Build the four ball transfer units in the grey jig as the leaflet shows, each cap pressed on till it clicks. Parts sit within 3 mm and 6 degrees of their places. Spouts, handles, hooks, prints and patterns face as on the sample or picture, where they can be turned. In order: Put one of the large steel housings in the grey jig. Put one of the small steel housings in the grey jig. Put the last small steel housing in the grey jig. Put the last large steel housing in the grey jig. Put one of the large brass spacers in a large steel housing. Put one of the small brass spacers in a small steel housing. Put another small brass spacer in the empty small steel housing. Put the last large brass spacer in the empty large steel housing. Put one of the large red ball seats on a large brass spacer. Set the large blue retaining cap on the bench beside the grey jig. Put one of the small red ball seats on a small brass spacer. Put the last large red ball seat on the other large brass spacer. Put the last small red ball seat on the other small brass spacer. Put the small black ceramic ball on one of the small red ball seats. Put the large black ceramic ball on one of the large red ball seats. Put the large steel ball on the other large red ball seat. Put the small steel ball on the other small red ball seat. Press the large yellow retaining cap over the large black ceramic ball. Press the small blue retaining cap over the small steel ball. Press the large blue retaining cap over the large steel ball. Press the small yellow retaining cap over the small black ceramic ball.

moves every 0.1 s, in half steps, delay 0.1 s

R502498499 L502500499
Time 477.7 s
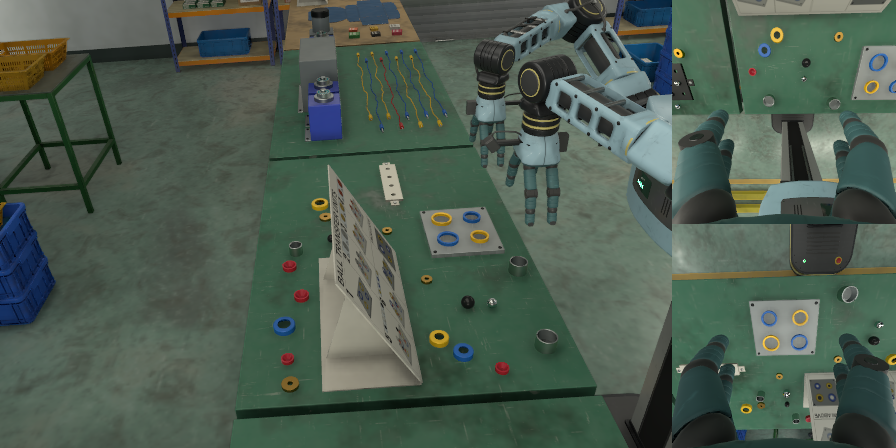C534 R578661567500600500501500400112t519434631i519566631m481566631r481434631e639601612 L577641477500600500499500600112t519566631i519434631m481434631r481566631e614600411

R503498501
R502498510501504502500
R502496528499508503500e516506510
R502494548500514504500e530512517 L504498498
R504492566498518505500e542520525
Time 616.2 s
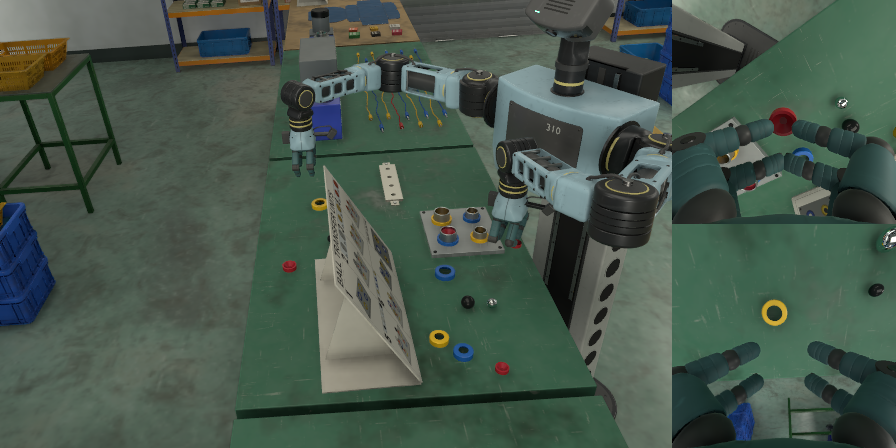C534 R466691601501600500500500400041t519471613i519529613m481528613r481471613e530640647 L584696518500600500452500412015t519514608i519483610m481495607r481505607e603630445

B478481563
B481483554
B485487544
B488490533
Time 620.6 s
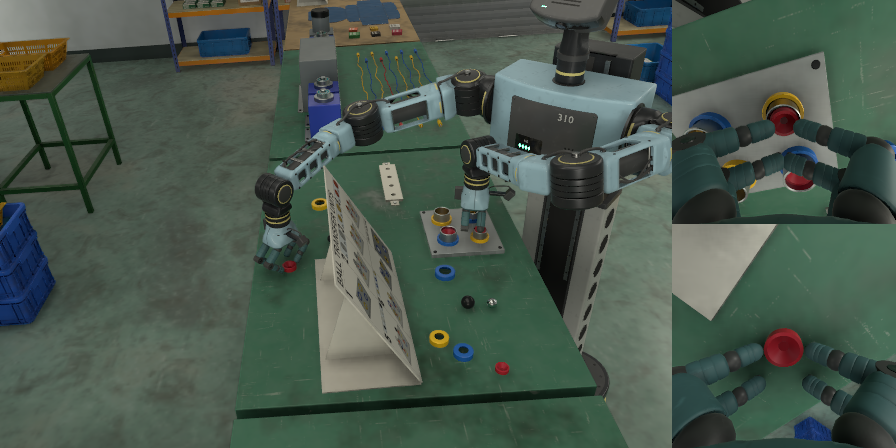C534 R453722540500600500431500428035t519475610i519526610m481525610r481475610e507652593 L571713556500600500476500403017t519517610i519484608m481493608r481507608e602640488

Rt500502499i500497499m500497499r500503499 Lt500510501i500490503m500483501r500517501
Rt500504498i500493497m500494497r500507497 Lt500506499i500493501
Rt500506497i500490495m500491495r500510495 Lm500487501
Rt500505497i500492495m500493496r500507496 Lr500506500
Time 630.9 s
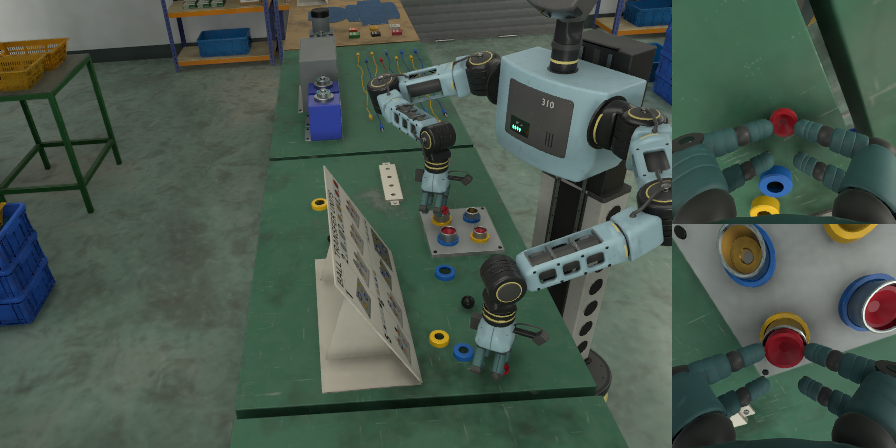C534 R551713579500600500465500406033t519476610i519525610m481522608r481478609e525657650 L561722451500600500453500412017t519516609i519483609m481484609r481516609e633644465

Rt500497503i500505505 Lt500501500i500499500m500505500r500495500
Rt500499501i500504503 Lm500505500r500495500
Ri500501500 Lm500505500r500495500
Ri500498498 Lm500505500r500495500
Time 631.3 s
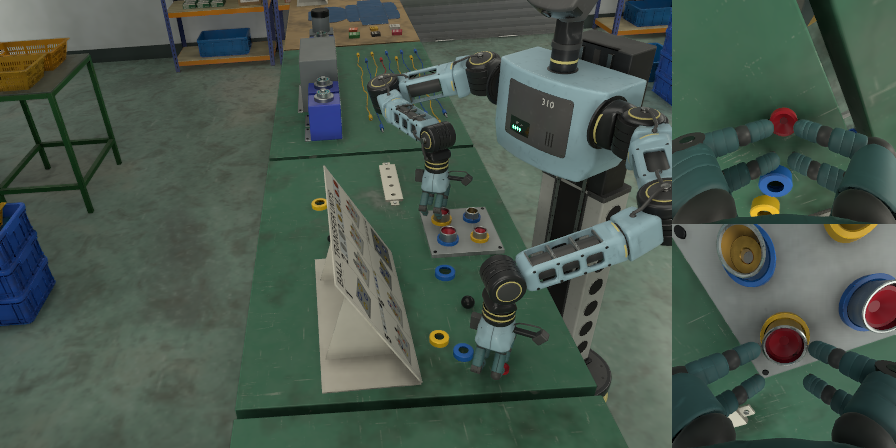C534 R551713579500600500465500406042t519472613i519530615m481527612r481473612e525657650 L561722451500600500453500412016t519516609i519483609m481489609r481511609e633644465

Lm500505500r500495500
Lt500498499i500503498m500502498r500498498
Lt500494497i500508496m500506495r500495495
Lt500492495i500512493m500509492r500491492
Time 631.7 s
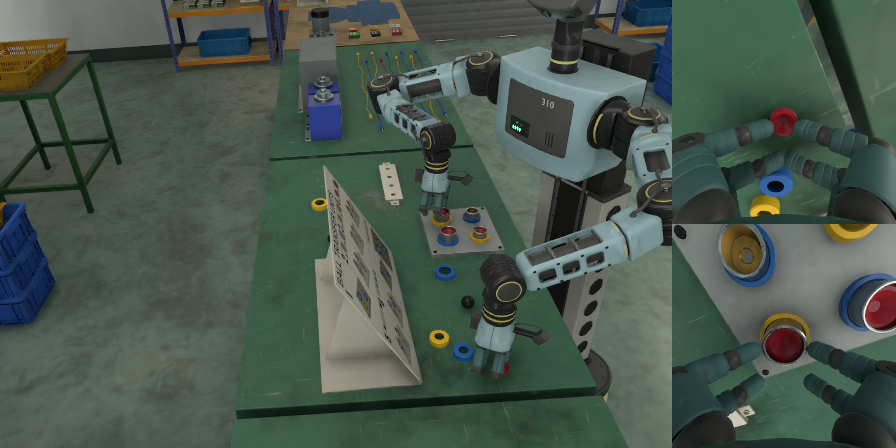C534 R551713579500600500465500406040t519472612i519529613m481527612r481472613e525657650 L561722451500600500453500412016t519516609i519484609m481493610r481507609e633644465

Lt500492495m500509492
Li500512492
hold
Lm500508494
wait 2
R501490502 L501488502
R496480502497502499500 L502476504
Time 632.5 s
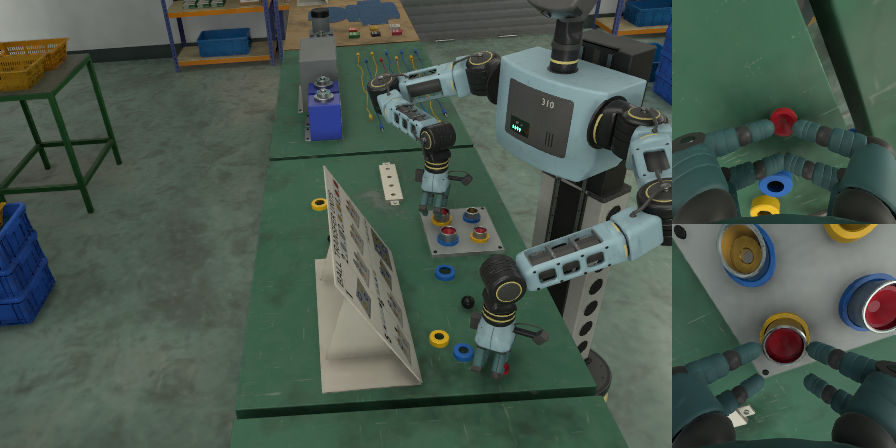C534 R551713579500600500465500406040t519472612i519528613m481527612r481472613e525657650 L561722451500600500453500412015t519515609i519484609m481495607r481505607e633644465

R477472497497506499500 L502454510500498500500
R453472493500508500500t500503497i500497497m500498497r500502497 L505438520
R419476486500510500500 L504428549500498500500
R395484482500510500500m500497498r500502498 L507428578500498500500
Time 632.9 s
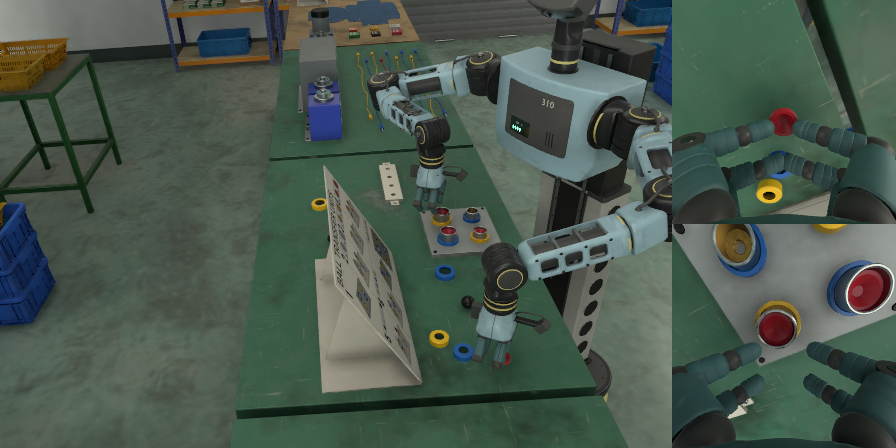C534 R546709578500600500462500408037t519473611i519527611m481527611r481473611e525655651 L562714453500600500454500411015t519515609i519484609m481495607r481505607e635642464

R378490478500510500500i500498499r500502499 L508440606500496500500
R372494479500510500500t500504498i500494497m500494497r500506497e494486487 L510456625
R369496478499510503500t500502499i500497499m500498499r500503499e492486477 L513472635502496499500
R368498476499510503500t500500501i500500499m500501500r500500499 L512484639
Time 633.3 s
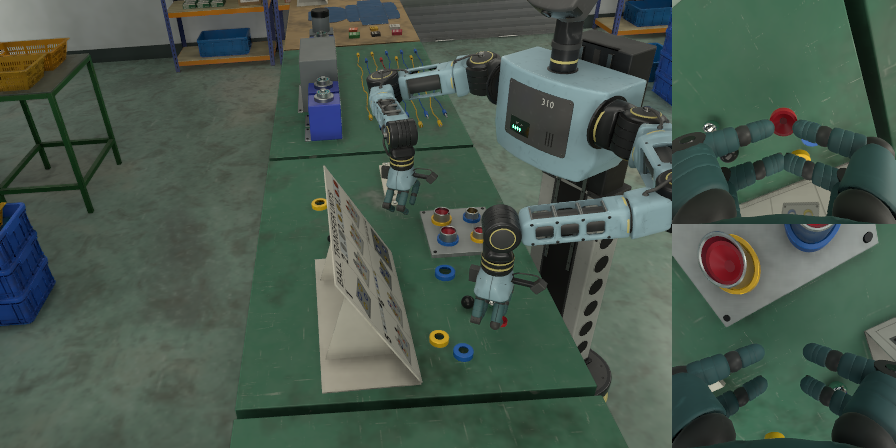C534 R526707574501600500456501410030t519477609i519523609m481522609r481477609e525653651 L563705470500600499456499410015t519515609i519484609m481495607r481505607e639638464

R368500476499510503500t500498501i500502501r500498501 L511492642502498499500e476488504
R368500476499510503500 L512496644502498499500
R368502476499510503500 L512498644502496499500
R370506475499510503500 L514500643
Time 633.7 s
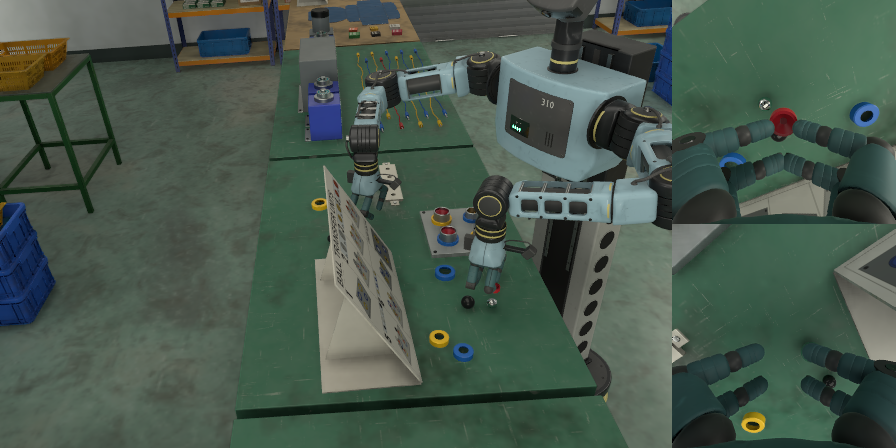C534 R504707570501600500451501413032t519475610i519524609m481524609r481476609e523652645 L564704492500600499457499410015t519515609i519484609m481495607r481505607e636636464

R380512477499510503500 L514500643502496499500
R394518480499510503500 L514500643
R416524485499510503500 L512500644
R440528490500510504500 L512500644502498499500
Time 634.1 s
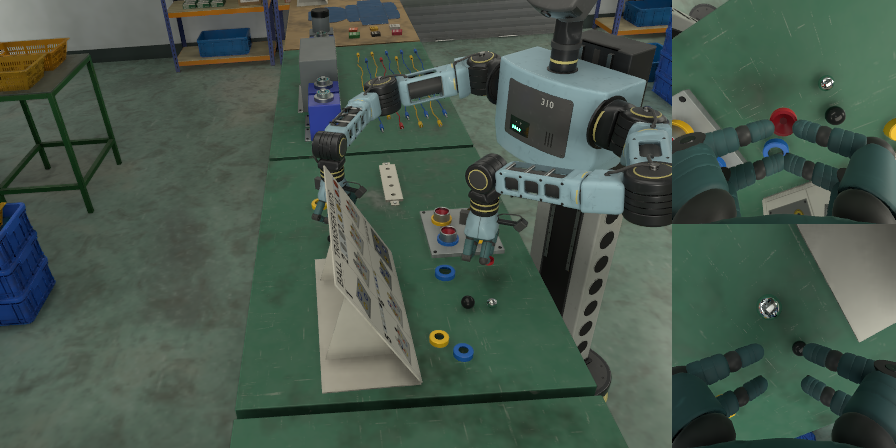C534 R485710566502600500446501416033t519475609i519524609m481524609r481476609e522652634 L566704516500600499459499409015t519515609i519484609m481495607r481505607e626636467

R466528493500508504500 L512500644502496499500e406496549
R486524498 L514500643
R497516499 L514500643503496501500
L514502643
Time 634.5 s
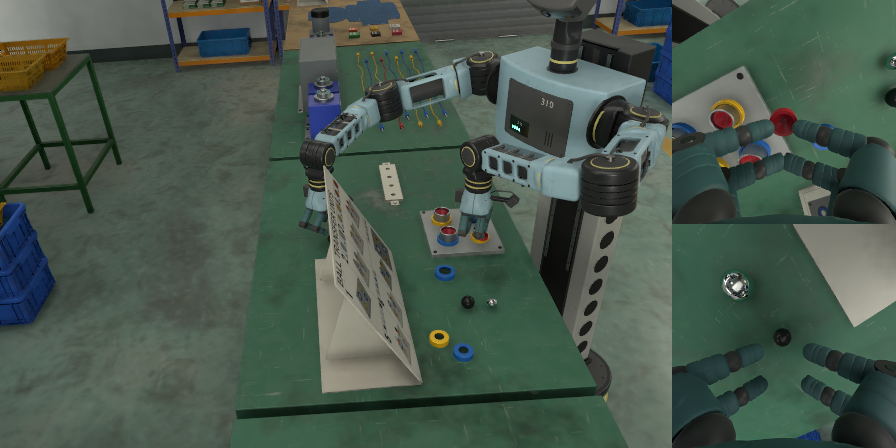C534 R478714565501600500443500418033t519475609i519524609m481524609r481476609e523653628 L568704539500600499461499408015t519515609i519484609m481495607r481505607e611635475

L512504644503498501500
L511506642503498501500
R503500501500502500500 L512506633503496501500
L511510618
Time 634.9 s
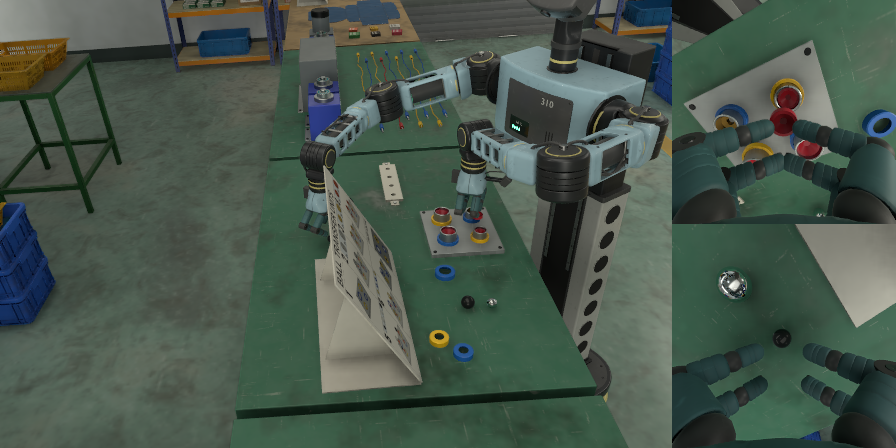C534 R478715565500600500443500418033t519475609i519524609m481524609r481476609e523653628 L570704562500600499462499407015t519515609i519484609m481495607r481505607e595636489

L512516594503496501500
R504498498 L510520570
L506520541
L505518520
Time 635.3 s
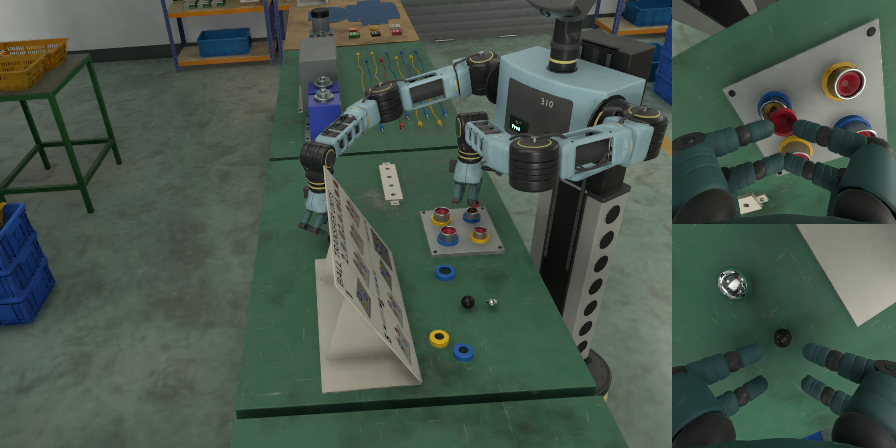C534 R478715565501600500442500419033t519475609i519524609m481524609r481476609e523654627 L571707577500600499464500407015t519515609i519484609m481495607r481505607e586638503

L502514505
L503508501500498500500
hold
hold
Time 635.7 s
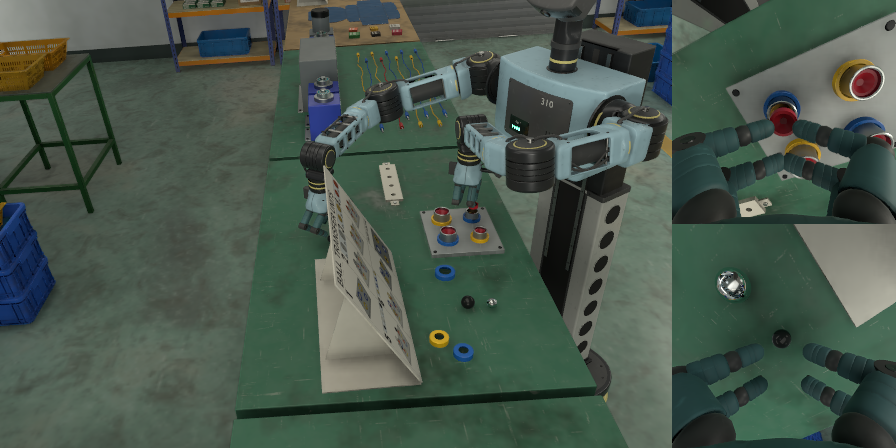C534 R478715565501600500442500419033t519475609i519524609m481524609r481476609e523653627 L571709579500600500464500407015t519515609i519484609m481495607r481505607e585640505

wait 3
R504496498 L503500497
hold
hold
R504498498 L504500498
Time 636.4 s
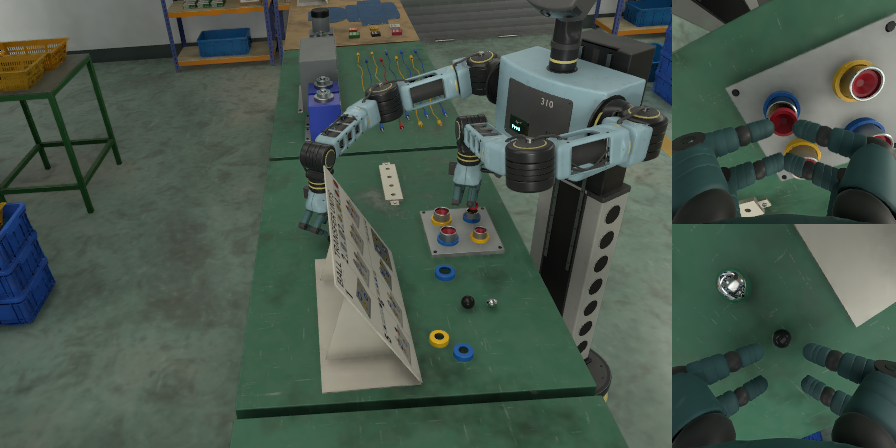C534 R478715565501600500442500419033t519475609i519524609m481524609r481476609e523653627 L571709578500600500465500406015t519515609i519484609m481495607r481505607e585640505

hold
hold
R503506503 L503506501
R504516505501500502500 L502512504
R504526505 L502518504
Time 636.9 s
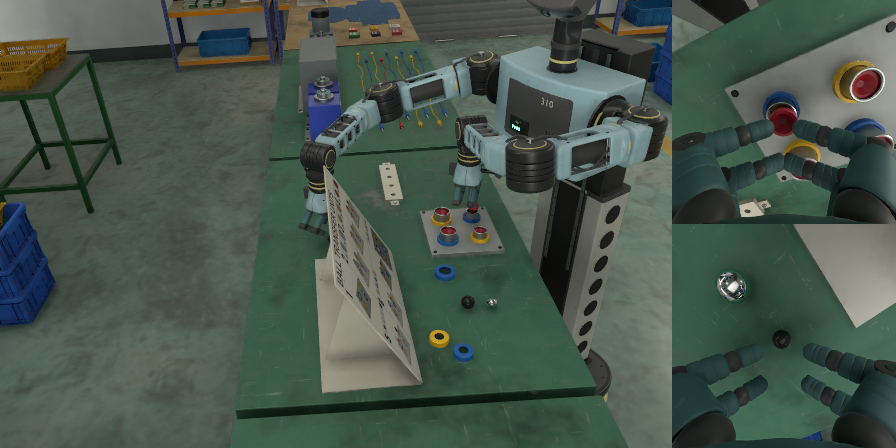C534 R478715565501600500442500419033t519475609i519524609m481524609r481476609e523654627 L571710578500600500465500406015t519515609i519484609m481495607r481505607e585640505

R503530503 L502518504t500494497i500510494m500506495r500494495
R503530501 L503516501t500498499i500503498m500502498r500498498
R503526501t500505500i500495500m500495500r500505500 L503512501t500501500i500499500m500499500r500501500
R502520499 Lt500504500i500496500m500497500r500503500
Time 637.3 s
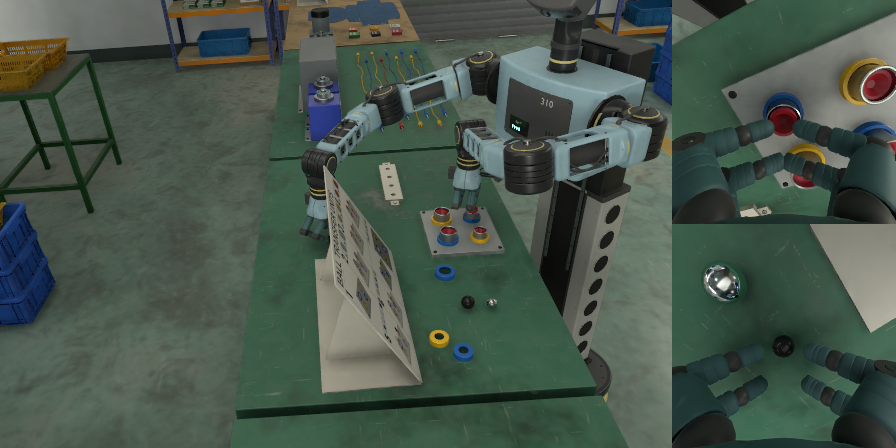C534 R478720566500600500442500419032t519475609i519524609m481524609r481476609e523656627 L571713579500600500465500406015t519515609i519484609m481494608r481506608e585641506

R504512500t500505500i500495500m500495500r500505500 Lt500506500i500494500m500495500r500505500
R504506500t500505500i500495500m500495500r500505500 L502500499t500510501i500491502m500483501r500517501
Rt500505500i500495500m500495500r500505500 Lt500507500i500494500
Rt500505500i500495500m500495500r500505500 Lt500504500i500496500m500487501r500513501
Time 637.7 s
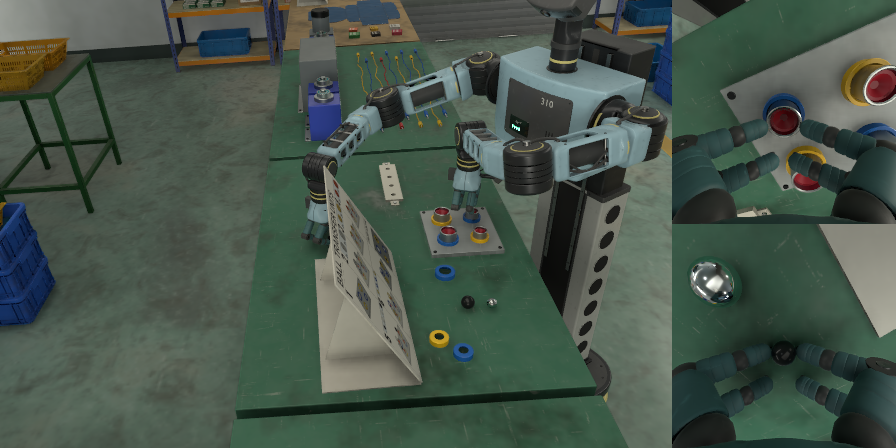C534 R478723566500600500442500419020t519482610i519518609m481518609r481482609e524657627 L571713579500600500465500406029t519523609i519477610m481484609r481516609e585642506

Rt500500499i500500499m500495500r500505500 Lt500501500
Rm500495500r500505500
Ri500500499m500495500r500505500
Rm500495500r500505500
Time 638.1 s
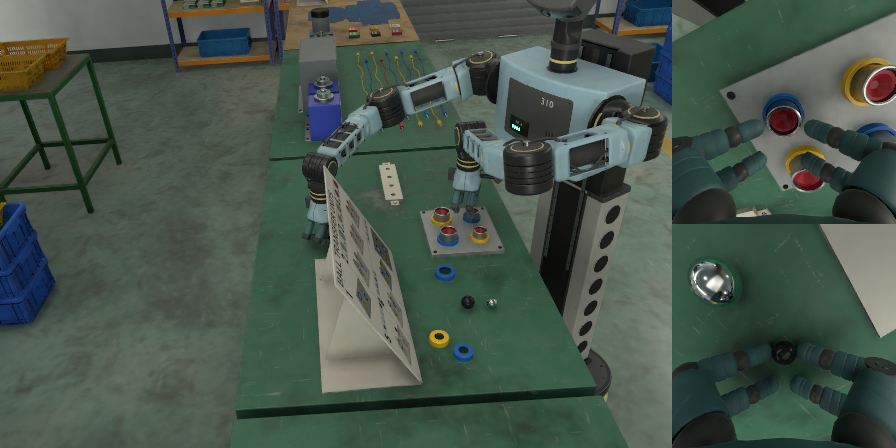C534 R478723566500600500442500419020t519482609i519518609m481512609r481488609e524657627 L571713579500600500465500406034t519525609i519475609m481475609r481525609e585642506

Rm500495500r500505500
Rm500495500r500505500
R502498499m500497500r500503500
Rt500503498i500495497m500497497r500503497
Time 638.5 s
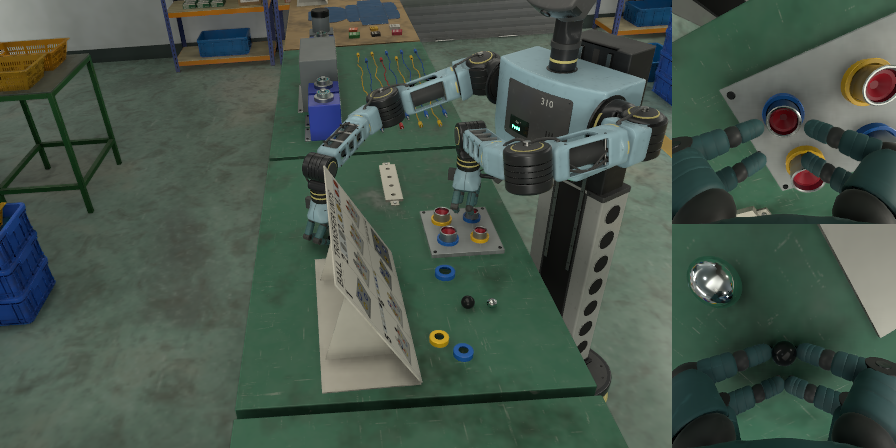C534 R478723566500600500442500419020t519482609i519518610m481507609r481493610e524657627 L571713579500600500465500406034t519525609i519475609m481475609r481525609e585642506

Rt500506496i500490494m500494494r500507493
Rt500508495i500488492m500491491r500509491
Rt500507496i500489493m500492493
Rm500492494r500508494
hold
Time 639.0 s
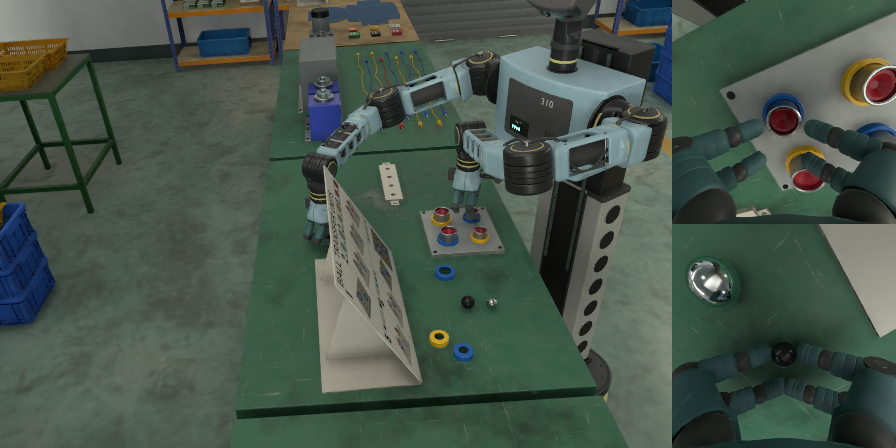C534 R478723566500600500442500419016t519484608i519516608m481506607r481495607e524657627 L571713579500600500465500406034t519525609i519475609m481475609r481525609e585642506

R504492500500498500500 L504494498503502501500
R504482500500494500500 L504484498503506501500
R506464499500490500500 L501476487503510501500
R512446501500486500500e492472512 L495472465500512500500
R529430502500484500500 L490474434500516500500t500502502i500498502m500498502r500502502
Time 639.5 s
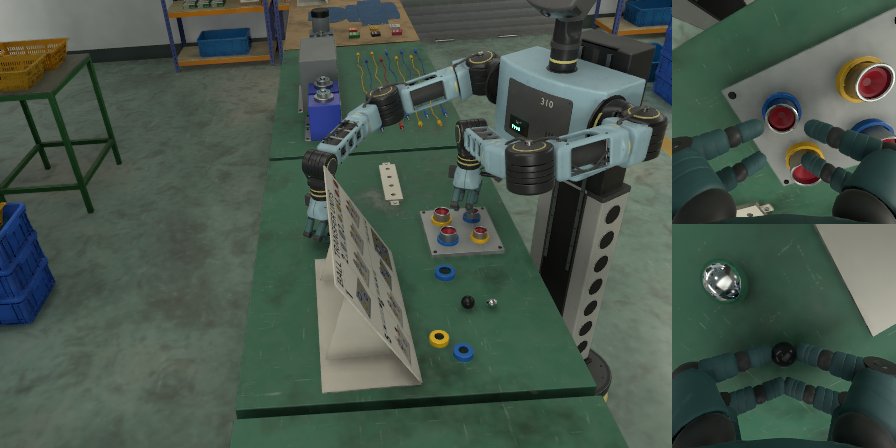C534 R479720566500600500445500417016t519484608i519516608m481506607r481495607e523656627 L571711578500600501461501408034t519525609i519475609m481475609r481525609e585641505

R555420506500482500500 L484480406500518500500
R585426508500482500500 L480486388500518500500t500501501e555478414
R606444511500480500500 L478492378498518501500
R619464512502480499500 L477494376498518501500
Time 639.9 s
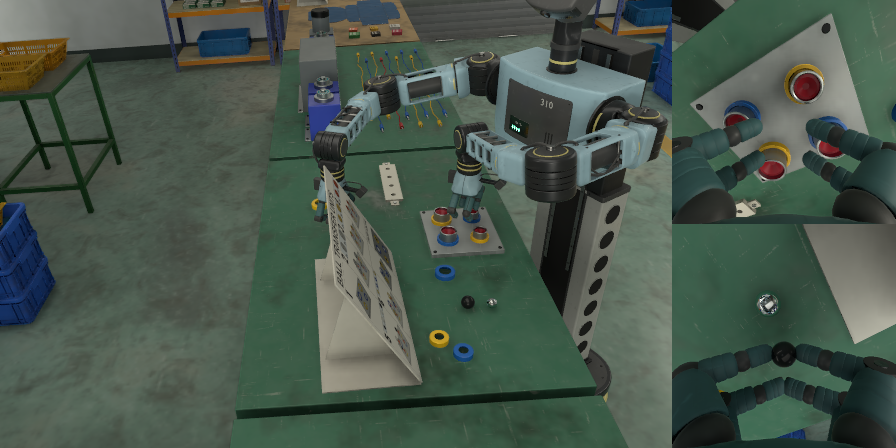C534 R488708566499600499454499411016t519484608i519516608m481506607r481495607e522651634 L568708563500600501453501412037t519527611i519473611m481473611r481527611e592638493

R627482513501480497500 L477498376497518499500
R629492510501482497500 L479498376499518498500
R630498507501482497500 L479500376497518499500
R630498501501482497500e502502510 L477500376498518501500
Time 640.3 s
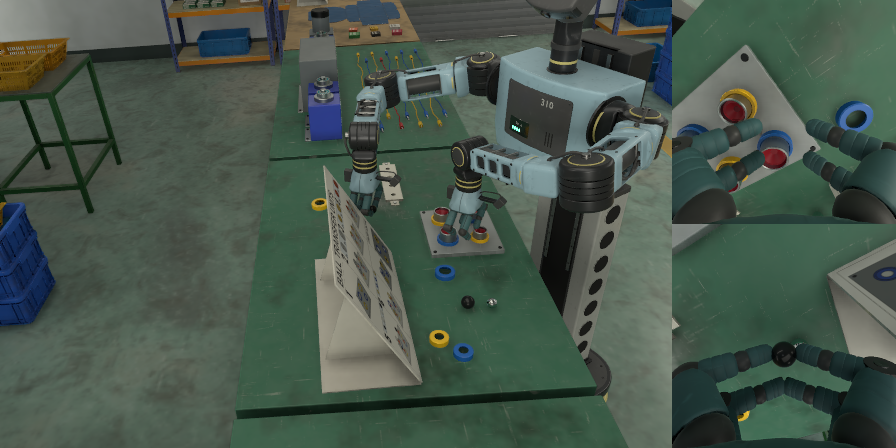C534 R508704568499600499464499407016t519484608i519516608m481506607r481495607e523651643 L564707542500600501444501417037t519527611i519473611m481473611r481527611e603636481

R630500496501480497500 L477500376498518501500
R629500490501480497500 L476502375498518501500
R629502484501480497500 L477504376498518501500
R628500477501482497500 L479506380498518501500
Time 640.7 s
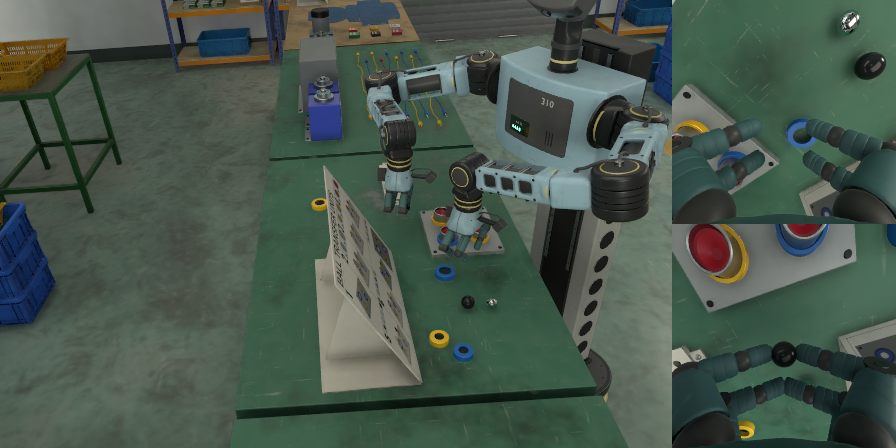C534 R529704567499600500474500403016t519484608i519516608m481506607r481495607e523651644 L559708522500600501435501424037t519527611i519473611m481473611r481527611e614636472

R626500472499482498500 L479508386498518501500
R626500467499482498500 L482512403498518501500
R624502464499480498500 L485518423498518501500
R620504464499480498500e510512410 L490520449498516501500
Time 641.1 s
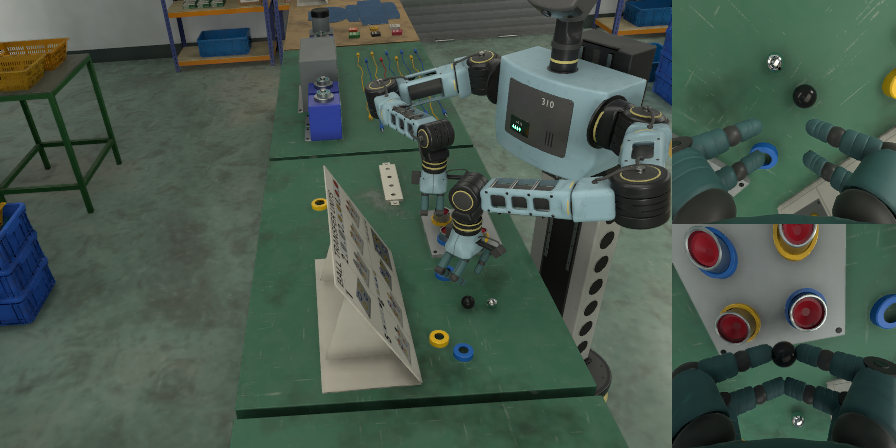C534 R549705562499600500485500401016t519484608i519516608m481506607r481495607e523654635 L556709503500600501428501431037t519527611i519473611m481473611r481527611e622637469

R611506465500480500500e512510411 L495520474498512501500
R596512470500482500500e514510424 L500514489498508501500
R575518477499482498500 L500508500
R551522486499484498500 L501504502
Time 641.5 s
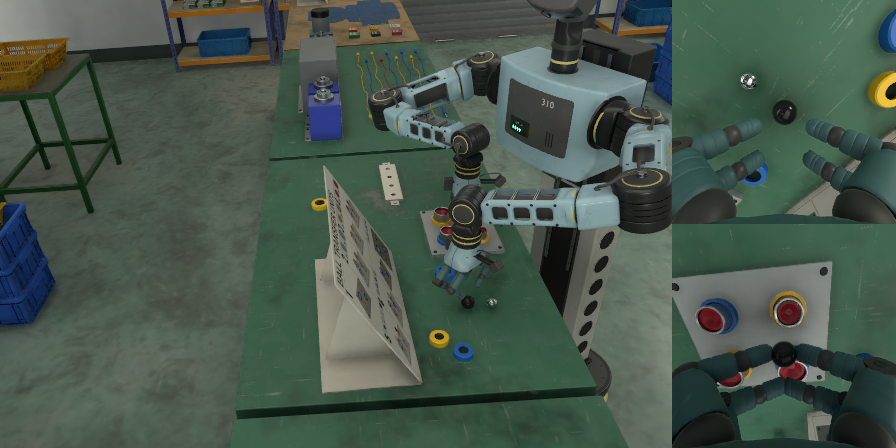C534 R567706556499600500496500400016t519484608i519516608m481506607r481495607e524656620 L555713498500600501423500436037t519527611i519473611m481473611r481527611e623639468

R528522494499486498500
R511516500
R503510503
R501504502
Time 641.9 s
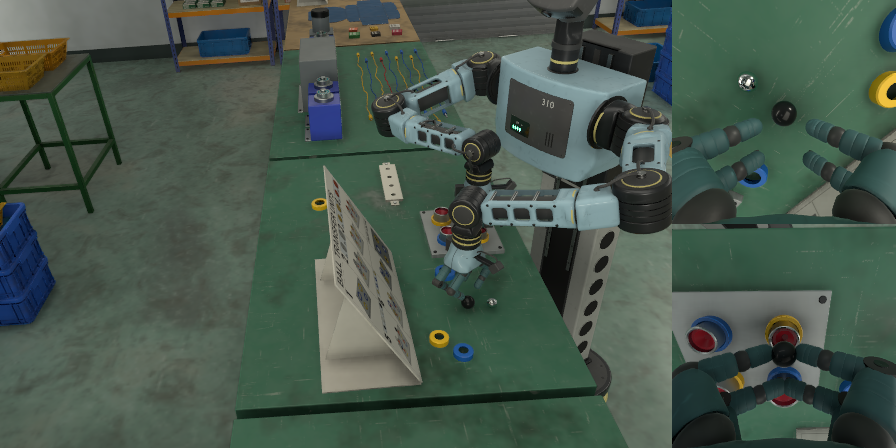C534 R572710555500600500503500400016t519484608i519516608m481506607r481495607e526658615 L555713498500600500423500437037t519527611i519473611m481473611r481527611e623639468

R501502502
hold
R501500502500498500500
hold
hold
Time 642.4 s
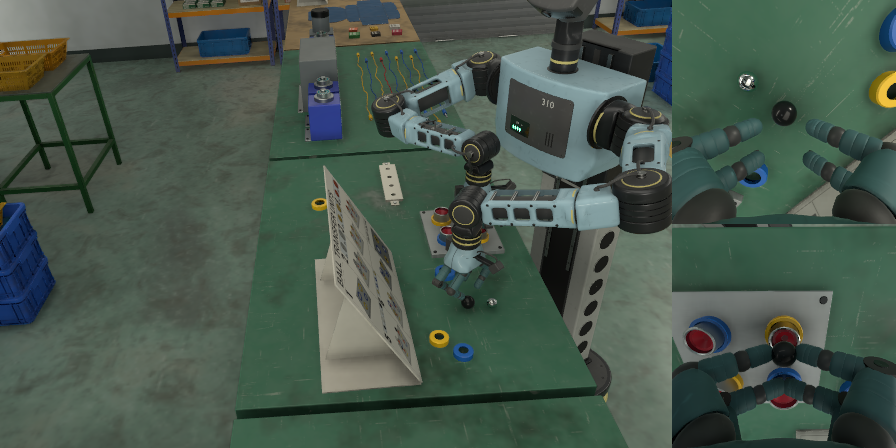C534 R572710555500600500503500400016t519484608i519516608m481506607r481495607e526658616 L555713498500600500423500436037t519527611i519473611m481473611r481527611e623639468

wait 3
L500498504
R500500504
hold
hold
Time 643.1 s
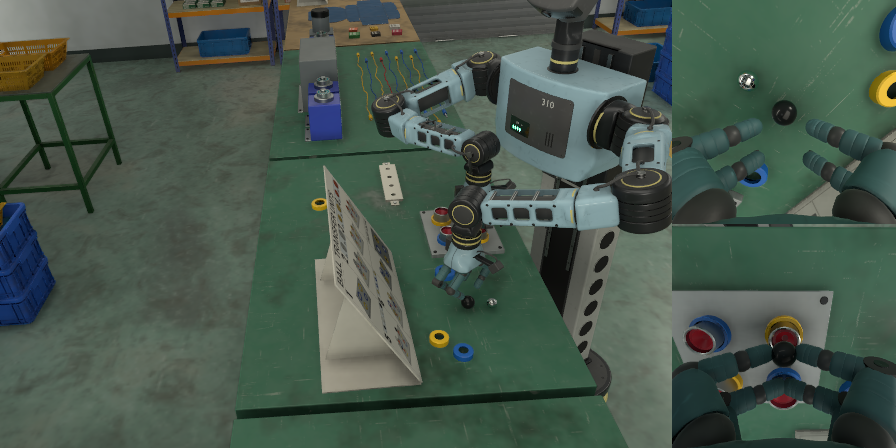C534 R572710555500600500504500400016t519484608i519516608m481506607r481495607e526658616 L555713498500600500423500436037t519527611i519473611m481473611r481527611e623639468

hold
hold
R501504502t500507496i500488492m500491493r500509493 L501508502
R503510501 L501518502
R503514501 L501528502
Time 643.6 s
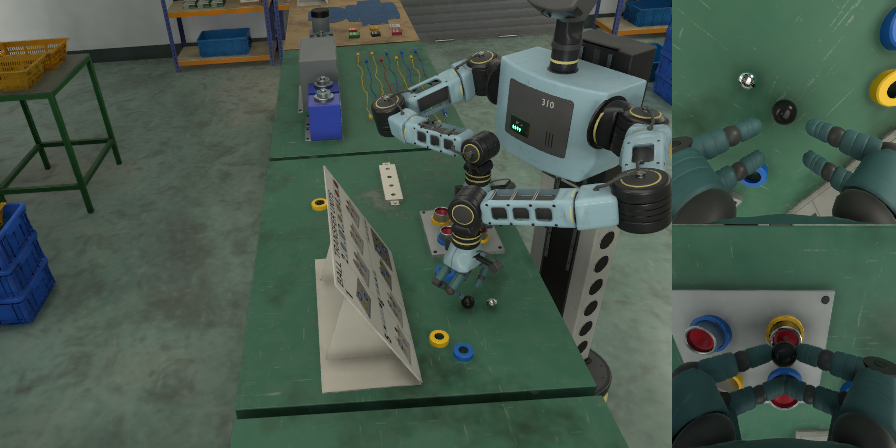C534 R572711555500600500504500400016t519484608i519516608m481505607r481495607e526658616 L554714498500600500423500436037t519527611i519473611m481473611r481527611e622640468

R501514502t500506497i500490494m500493495r500507495 L502534504
R501512502t500502499i500497498m500498498r500502498 L502534504
R501508502t500499500i500501500m500501500r500499500 L501530502t500497498i500503498m500503498r500497498
Rt500497500i500503500m500503500r500497500 L501522502
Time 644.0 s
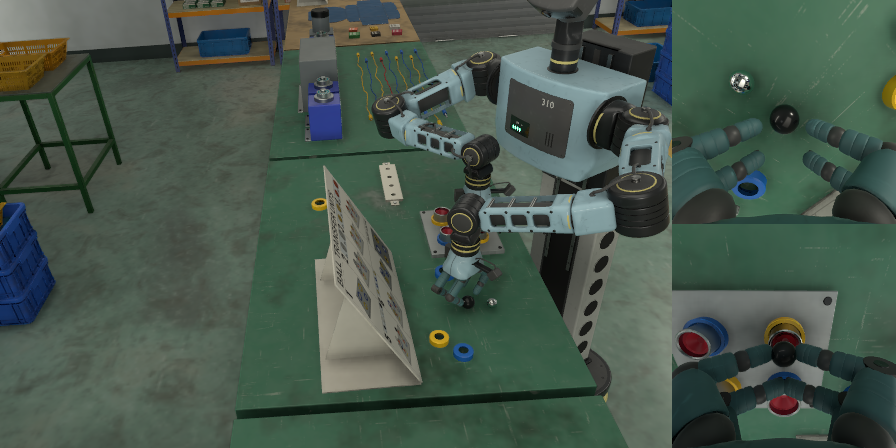C534 R572713555500600500504500400017t519484608i519517609m481506607r481495607e526659616 L554719499500600500423500437037t519527611i519473611m481473611r481527611e622642469

R501502502t500495500i500505500m500505500r500495500 L501514502t500497498i500503498m500503498r500497498
Rt500491502i500509501m500515501r500484501 Lt500495500i500503499m500503499r500496499
Rt500493501i500506500m500515501r500485501 L501502502t500495500i500504500m500505500r500495500
Rt500498500i500502500m500512501r500488501 Lt500495500i500505500m500505500r500495500
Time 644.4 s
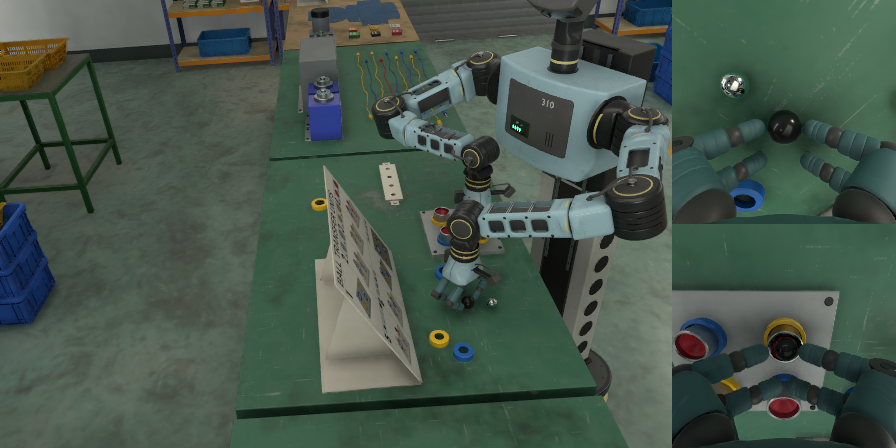C534 R572713555500600500504500400027t519478609i519522609m481512608r481488608e527659616 L554722499500600500423500436030t519523609i519476609m481476609r481524609e621643469

Lt500501500i500500499m500505500r500495500
Rt500501500 Lt500501500i500500499m500505500r500495500
Lm500505500r500495500
Lm500505500r500495500
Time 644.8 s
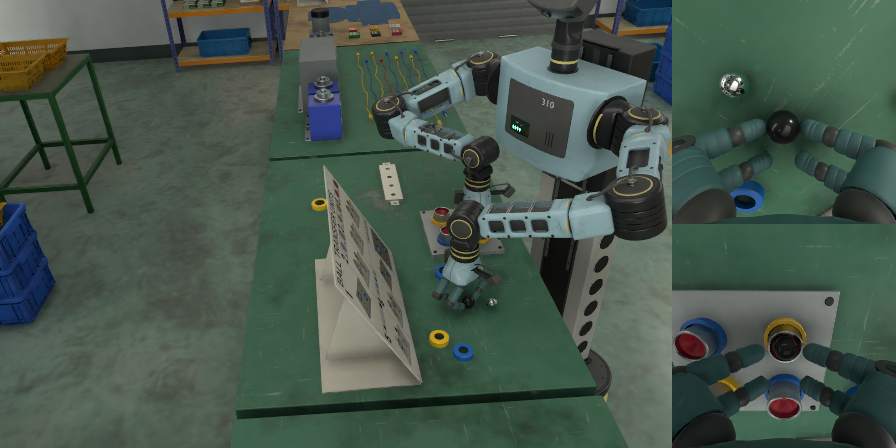C534 R572714555500600500504500400032t519476609i519524609m481523609r481477609e526659616 L554722499500600500423500436028t519521609i519477609m481482609r481518609e621643469

Lm500505500r500495500
Lm500505500r500495500
Lm500505500r500495500
Lm500505500r500495500
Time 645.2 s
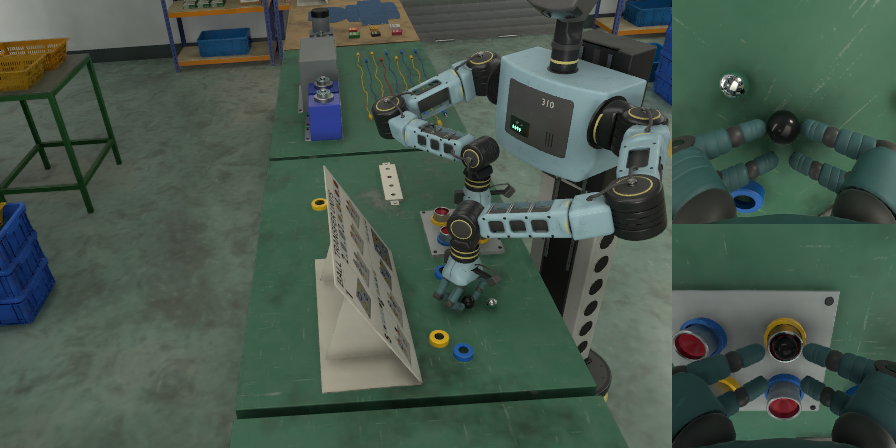C534 R572714555500600500504500400032t519476609i519524609m481524609r481476609e526659616 L554722499500600500423500436028t519521609i519477609m481488609r481512609e621643469

Lm500505500r500495500
Lm500505500r500495500
Lt500497498i500503498m500502498r500498498
Lt500494496i500509495m500506494r500495494
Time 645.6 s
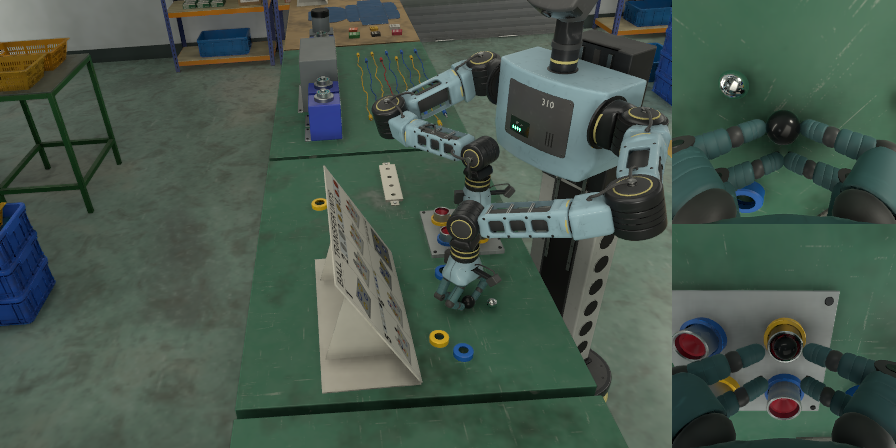C534 R572714555500600500504500400032t519476609i519524609m481524609r481476609e527659616 L554722499500600500423500436028t519521609i519477609m481493609r481507609e621643469

Lt500491495i500513493m500510491r500491491
Lt500492495i500513492m500510491r500490491
Lt500492496i500513493r500490493
Lm500509493
Lr500491493
R501494502500502500500
R502482504500506500500
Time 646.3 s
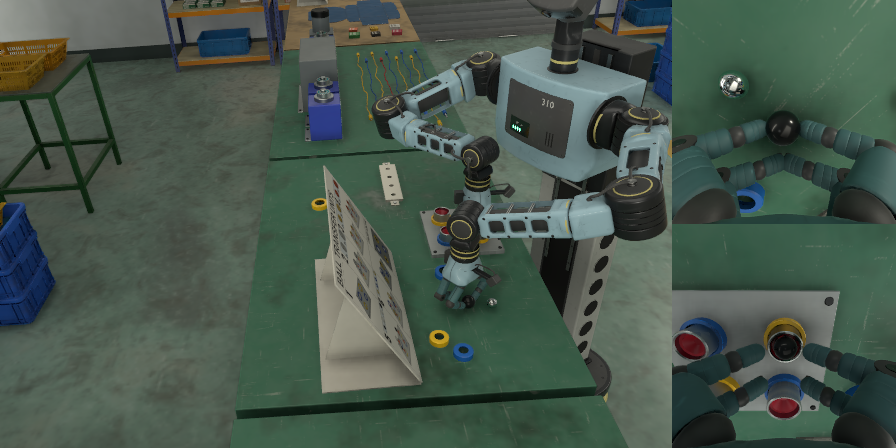C534 R572714555500600500504500400032t519476609i519524609m481524609r481476609e527659616 L554722499500600500423500436024t519519608i519479608m481495607r481505607e621643469

R490474507500512500500
R470470516500518500500
R442474528500520500500t500497502i500503502m500503502r500497502
R417480540500522500500
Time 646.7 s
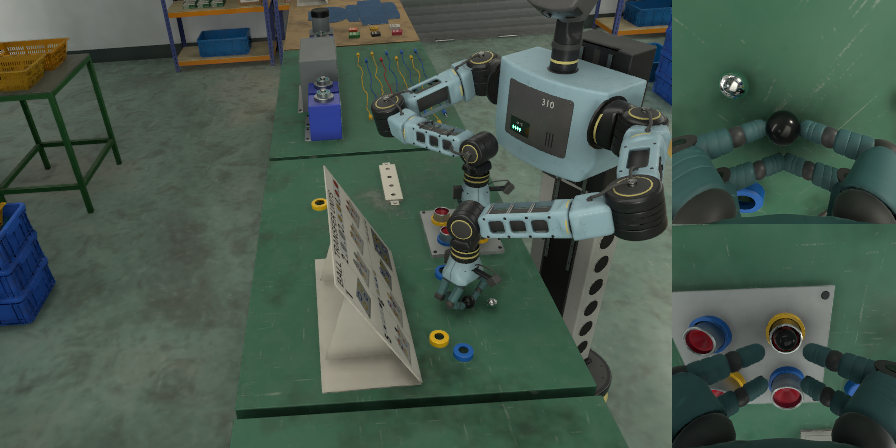C534 R570710555500600500499500400032t519476609i519524609m481524609r481476609e526658617 L554722499500600500423500436024t519519608i519479608m481495607r481505607e621643469

R400488545500522500500 L502492504
R392492549500524500500 L502482504
R391496545500524500500m500501501 L501464506e497480499
R389498541500524500500 L500446511
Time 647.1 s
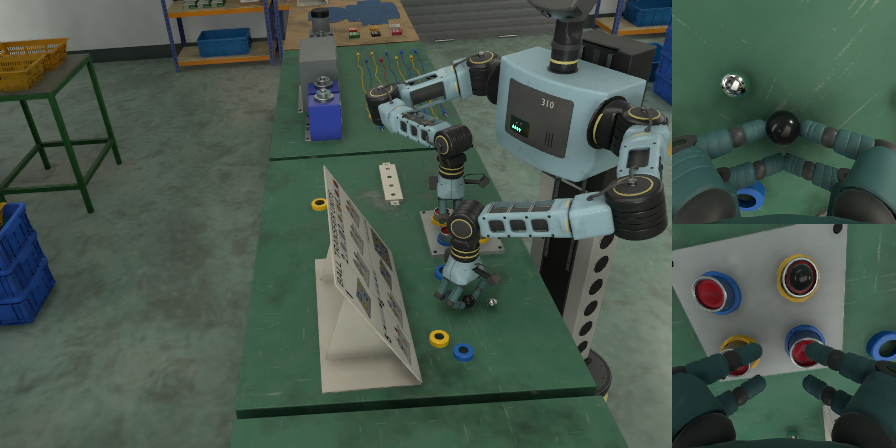C534 R553708563501600500484500401037t519473611i519527611m481526610r481474611e523655635 L554721499500600500423500437024t519519608i519479608m481495607r481505607e622642469

R386500534501522502500 L501430530
R383500527501522502500e502480548 L500422557
R383500518501524502500 L498428589
R381500510501524502500 L499444615
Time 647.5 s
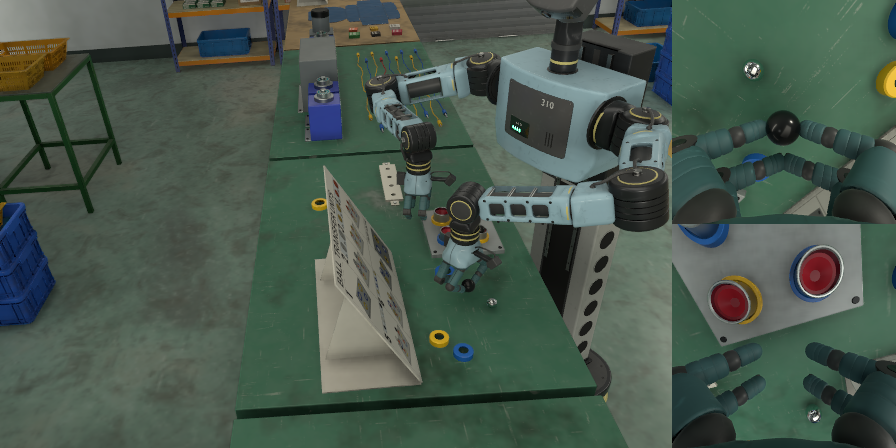C534 R536708568501600500473500404037t519473611i519527611m481527611r481474611e523654644 L554711503499600500423500436024t519519608i519479608m481495607r481505607e621638469

R381500503501524502500 L498462632
R380500497499522503500 L497476640
R385502493499522503500 L499486643
R390506490499522503500 L500494645
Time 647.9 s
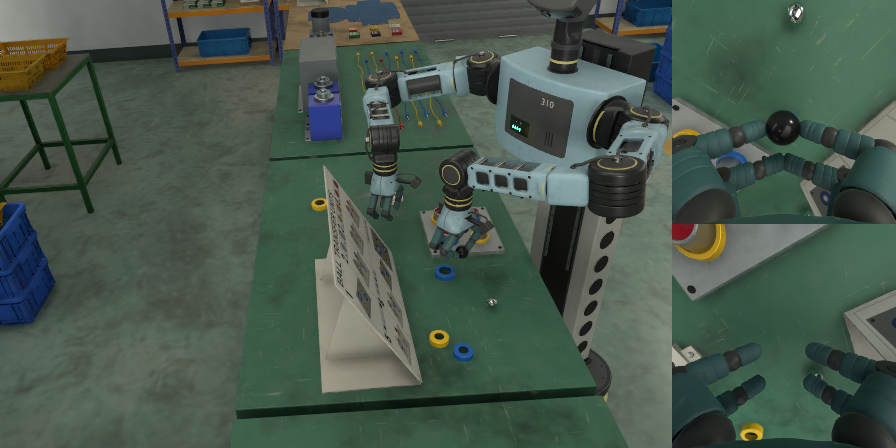C534 R516708569501600500460501408037t519473611i519527611m481527611r481474611e523652645 L554703523500600500423500436024t519519608i519479608m481495607r481505607e611635474

R406510490501524502500 L500498645
R425516490501524502500 L500500645e421498582
R451520494499522503500 L499500643
R476520495499516503500 L499502643
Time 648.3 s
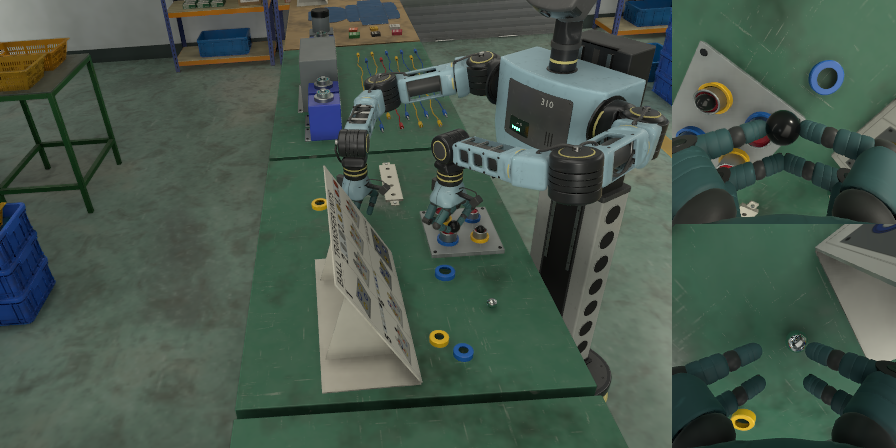C534 R499709568501600500448501415037t519473611i519527611m481527611r481474611e523652640 L553703547500600500423500436024t519519608i519479608m481495607r481505607e598634486

R492516497499510503500 L498504637
R501510497 L500508625i500513492
L499512606
R504502498 L501518581
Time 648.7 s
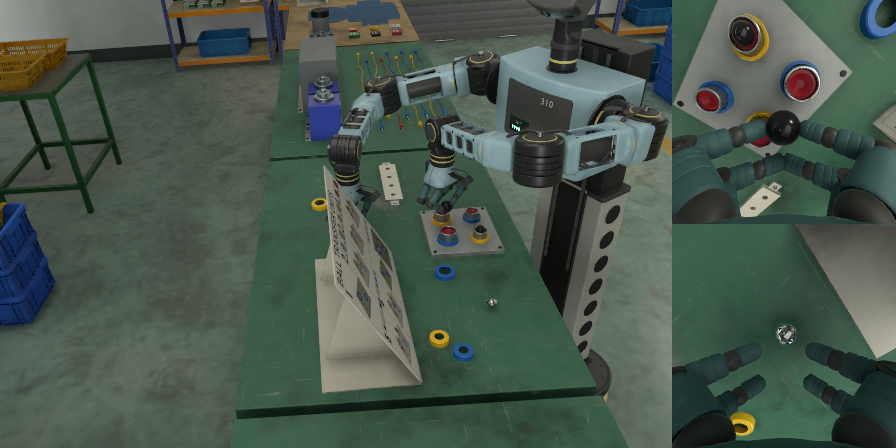C534 R495712567500600500442500419037t519473611i519527611m481527611r481474611e523653639 L553704572501600500423500436024t519519608i519479608m481495607r481505607e585636506

L500520553
L502520528
L500514511
L503510501500502500500
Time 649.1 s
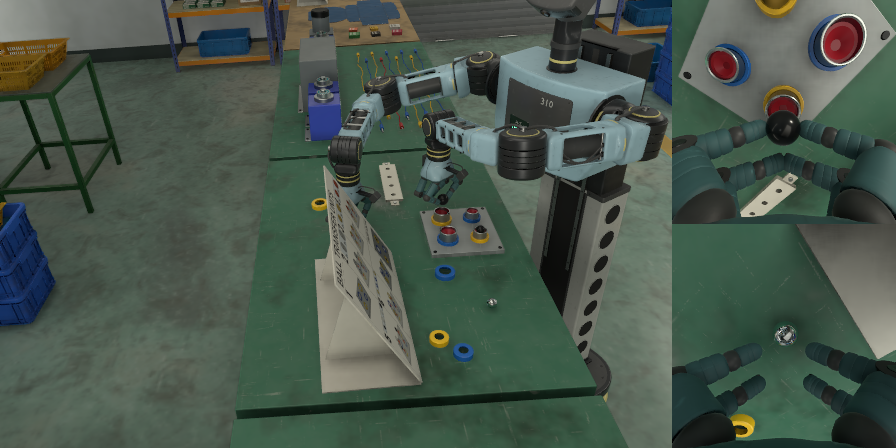C534 R495713567500600500442500419037t519473611i519527611m481527611r481474611e523653639 L552707581500600500423500436024t519519608i519479608m481495607r481505607e583637512

L502504499
L502502499500500500500
hold
hold
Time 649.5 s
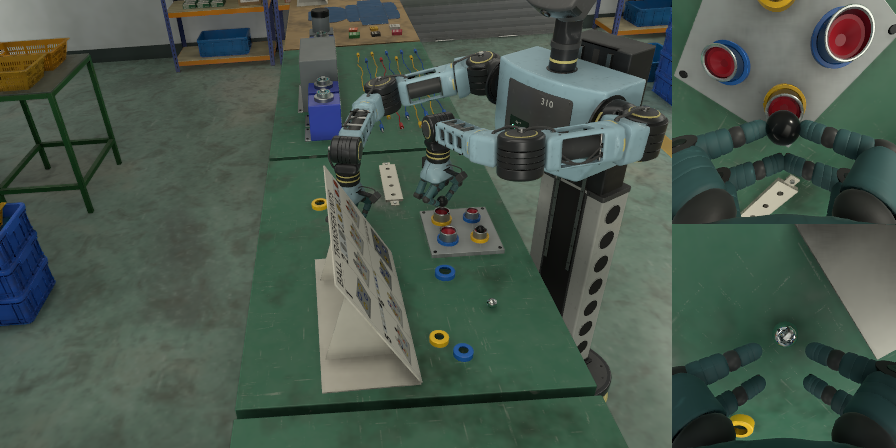C534 R495713567500600500442500419037t519473611i519527611m481527611r481474611e523653639 L552708581500600500422500437024t519519608i519479608m481495607r481505607e583638513

hold
L504498498
hold
R505498498
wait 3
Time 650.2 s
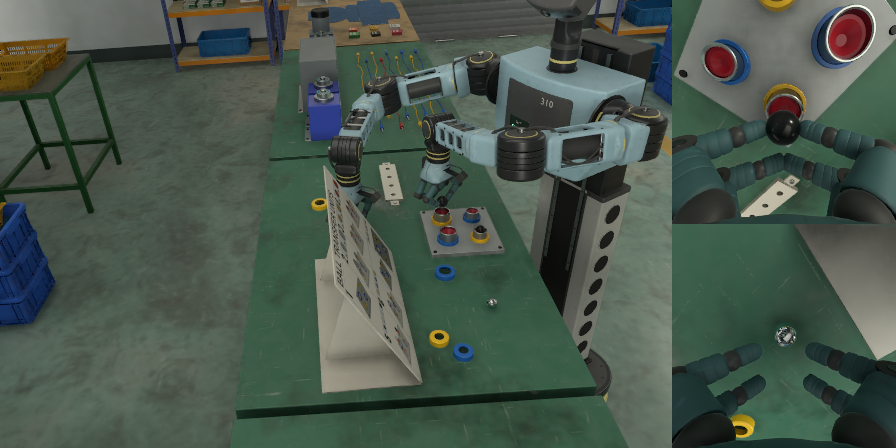C534 R495713567500600500442500419037t519473611i519527611m481527611r481474611e523653639 L552708581500600500423500437024t519519608i519479608m481495607r481505607e583638513

R503508497 L504506498
R504518494 L503514497
R504528494 L503520497
R503534497 L501520497t500494498i500510494m500507495r500493495
